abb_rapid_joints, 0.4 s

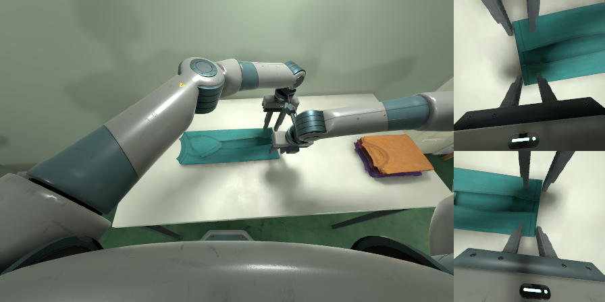R joints 84 49 -111 131 -130 70 89, 505 -211 41, 30 6 -95, 6 -100 -5, 37. L joints 84 -20 -109 44 98 -78 -114, 628 -203 40, -4 5 -100, -5 100 5, 40. Torso joints 724. Base. Head 0 57. Camera 126 -3 636, 54 0 -84, 0 -100 0
T_ROB_R: MoveAbsJ [83.9,48.9,-111.4,131.4,-129.5,69.8,89.1], vmax, fine, tool0;
T_ROB_R: g_MoveTo 36.9;
T_ROB_L: MoveAbsJ [83.8,-20.1,-108.7,43.5,98.5,-77.7,-113.6], vmax, fine, tool0;
T_ROB_L: g_MoveTo 39.6;
Set_torso [724.5];
Set_base [0.0,0.0,0.0];
Set_head [0.0,57.3];

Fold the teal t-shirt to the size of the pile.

T_ROB_R: MoveAbsJ [82.6,48.7,-112.5,130.3,-131.6,68.2,90.0], vmax, fine, tool0;
T_ROB_L: MoveAbsJ [82.0,-21.3,-109.2,40.6,97.7,-77.6,-114.9], vmax, fine, tool0;
